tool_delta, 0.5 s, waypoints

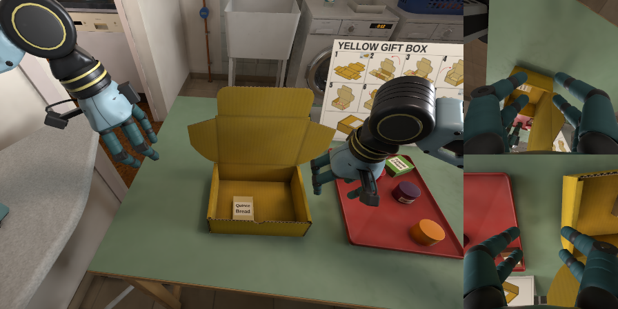R 222 383 266, 0 99 16, -99 -2 13, 53, tips 19 -35 131, 19 35 131, -19 35 131, -19 -34 131. L -170 295 287, 26 97 0, -30 8 95, 35, tips 19 26 131, 19 -25 131, -19 -25 131, -19 25 131. Base. Head 2 47. Camera 495, 0 73 68, 100 0 0

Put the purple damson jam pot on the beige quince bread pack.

R447305539504500516501t500500501i500500500m500500500r500499500 L500500500500500500499t500500500i500500500m500500500r500501500 B500500500
